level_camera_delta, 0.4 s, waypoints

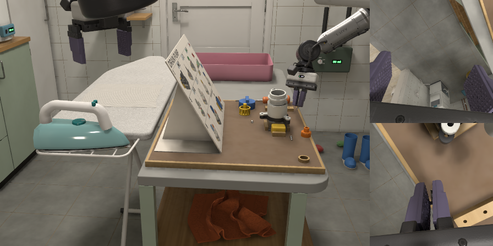R 377 449 1274, -19 92 -33, -88 -2 47, 8. L -173 172 816, 0 100 0, 77 0 64, 94. Base. Camera 523, -1 38 93, 100 1 0

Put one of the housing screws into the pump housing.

R495493495526433494492 L500500500 B500500500
